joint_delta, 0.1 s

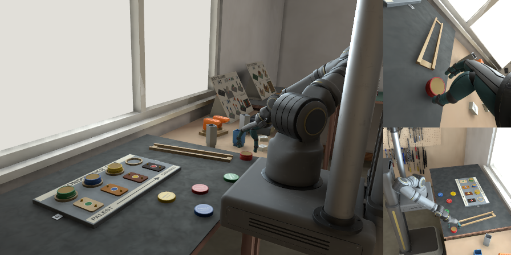R joints -54 -57 -115 121 -62 18 -9, 290 -334 48, 0 0 -100, 96 -28 0, 59, tips 13 3 105, 18 75 106, 3 75 105. Torso joints 553. Base. Camera -66 758 453, 46 -84 -28, -87 -49 2

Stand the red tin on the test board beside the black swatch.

R497501496501498496503501t500499500i500500500m500500500 B500500500
